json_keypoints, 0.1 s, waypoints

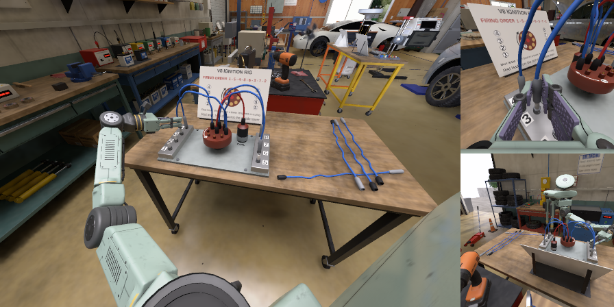R 923 -132 979, 16 -94 -29, -99 -17 1, 16. Base. Head -29 41. Camera 230 -40 1351, 66 -36 -66, -48 -88 0
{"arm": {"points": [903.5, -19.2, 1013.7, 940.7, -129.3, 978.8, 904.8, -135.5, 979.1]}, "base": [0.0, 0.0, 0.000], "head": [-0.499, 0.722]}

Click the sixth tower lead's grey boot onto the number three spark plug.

{"arm": {"points": [904.3, -20.0, 990.9, 932.9, -132.1, 957.3, 913.2, -135.4, 957.6]}, "base": [-0.1, 0.8, 0.000], "head": [-0.486, 0.724]}
